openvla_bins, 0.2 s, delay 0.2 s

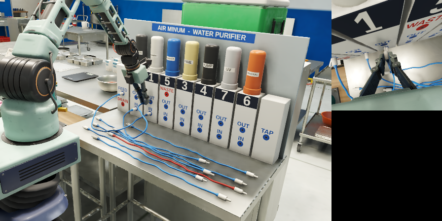R -101 -51 1330, 21 73 65, 80 25 -55, 13. Base. Camera 563, 5 -93 -36

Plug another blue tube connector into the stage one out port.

130 129 132 128 128 128 1 128 128 128
